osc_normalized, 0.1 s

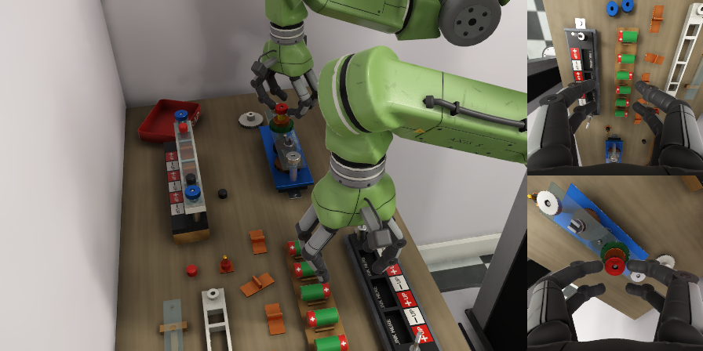R 411 -254 105, 0 0 -100, 67 -74 0, 29, tips 18 -22 130, 18 23 131, -18 22 130, -18 -22 131. L 421 165 151, -1 0 -100, 100 1 -1, 56, tips 18 36 147, 18 -36 147, -18 -36 147, -18 36 147. Base. Camera 587 585 683, -11 -74 -66, -98 17 -3

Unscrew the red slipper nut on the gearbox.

[0.000, 0.000, 0.000, 0.000, 0.001, 0.006, 0.56, 0.000, 0.011, 0.000, 0.000, -0.008, -0.001, 0.000, 0.000, 0.000, 0.000, 0.000, 0.000, 0.000, 0.000, 0.000, 0.000, 0.000, 0.000, 0.11, 0.000, 0.000, 0.000, 0.000, 0.000, 0.000, 0.000, 0.000, 0.000, 0.000, 0.000, 0.000, 0.000, 0.000, 0.000]
